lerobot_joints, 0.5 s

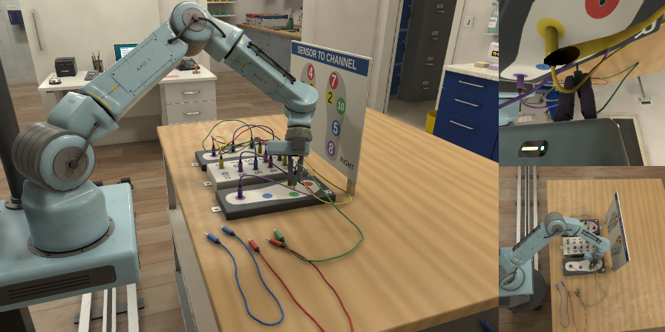R joints -34 55 -38 88 -16 73 98, 584 26 72, -23 -48 -85, 90 -43 0, 10. Torso joints 516. Base. Camera 204 -741 480, 29 87 -41, 95 -32 0
{"j1.pos": -34.5, "j2.pos": 55.2, "j3.pos": -38.3, "j4.pos": 88.0, "j5.pos": -16.4, "j6.pos": 72.6, "j7.pos": 97.9, "grip.pos": 14, "t1.pos": 515.8, "forward.pos": 0.0, "left.pos": 0.0, "turn_left.pos": 0.0}

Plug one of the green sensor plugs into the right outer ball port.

{"j1.pos": -34.1, "j2.pos": 57.1, "j3.pos": -37.7, "j4.pos": 88.2, "j5.pos": -14.8, "j6.pos": 70.2, "j7.pos": 99.1, "grip.pos": 0, "t1.pos": 515.7, "forward.pos": 0.0, "left.pos": -0.1, "turn_left.pos": 0.0}
